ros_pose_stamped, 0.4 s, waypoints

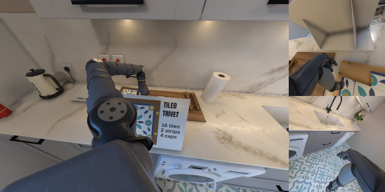R 425 -439 278, 0 0 -100, 100 0 0, 96, tips 15 -12 123, 21 106 124, 4 106 125, -13 107 122, -28 104 102. L 268 578 63, -21 9 -97, -8 99 11, 35, tips 15 -12 124, 15 -82 125, 6 -44 74, -9 -40 66, -21 -39 60. Base. Head 66 43. Camera 84 76 598, 30 67 -68, 91 -41 0
right_pose: {position: {x: 0.4247, y: -0.4386, z: 0.2779}, orientation: {x: -0.707, y: -0.707, z: 0.000, w: 0.000}}
right_gripper: {position: 0.0960}
right_thumb: {thumb_x: 0.0149, thumb_y: -0.0120, thumb_z: 0.1231}
right_index: {index_x: 0.0211, index_y: 0.1056, index_z: 0.1242}
right_middle: {middle_x: 0.0039, middle_y: 0.1063, middle_z: 0.1253}
right_ring: {ring_x: -0.0126, ring_y: 0.1067, ring_z: 0.1216}
right_little: {little_x: -0.0282, little_y: 0.1044, little_z: 0.1022}
left_pose: {position: {x: 0.2683, y: 0.5777, z: 0.0628}, orientation: {x: 0.044, y: -0.993, z: -0.050, w: 0.102}}
left_gripper: {position: 0.0355}
left_thumb: {thumb_x: 0.0149, thumb_y: -0.0122, thumb_z: 0.1243}
left_index: {index_x: 0.0153, index_y: -0.0817, index_z: 0.1252}
left_middle: {middle_x: 0.0063, middle_y: -0.0438, middle_z: 0.0738}
left_ring: {ring_x: -0.0095, ring_y: -0.0403, ring_z: 0.0661}
left_little: {little_x: -0.0209, little_y: -0.0388, little_z: 0.0597}
base: {forward: 0.0000, left: 0.0000, turn_left: 0.000}
head: {pan: 1.150, tilt: 0.752}

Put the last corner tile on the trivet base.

right_pose: {position: {x: 0.4249, y: -0.4388, z: 0.2777}, orientation: {x: -0.707, y: -0.707, z: 0.000, w: 0.000}}
left_pose: {position: {x: 0.3395, y: 0.5384, z: 0.0623}, orientation: {x: 0.266, y: -0.962, z: -0.016, w: 0.057}}
left_gripper: {position: 0.0344}
left_thumb: {thumb_x: 0.0149, thumb_y: -0.0117, thumb_z: 0.1243}
left_index: {index_x: 0.0144, index_y: -0.0806, index_z: 0.1252}
left_middle: {middle_x: 0.0063, middle_y: -0.0438, middle_z: 0.0733}
left_ring: {ring_x: -0.0095, ring_y: -0.0404, ring_z: 0.0655}
left_little: {little_x: -0.0211, little_y: -0.0392, little_z: 0.0593}
base: {forward: -0.0004, left: 0.0000, turn_left: 0.000}
